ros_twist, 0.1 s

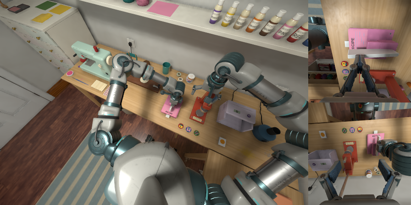R 448 -76 1131, 0 0 -100, 0 100 0, 96. L 453 55 897, 0 0 -100, 100 2 0, 0. Camera 96 28 1610, 39 21 -90, 45 -89 -1

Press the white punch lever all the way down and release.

right_twist: {linear: {x: 0.000, y: 0.000, z: 0.000}, angular: {x: 0.00, y: 0.00, z: 0.00}}
right_gripper: {position: 0.096}
left_twist: {linear: {x: 0.046, y: 0.002, z: 0.149}, angular: {x: 0.00, y: 0.00, z: 0.00}}
left_gripper: {position: 0.000}
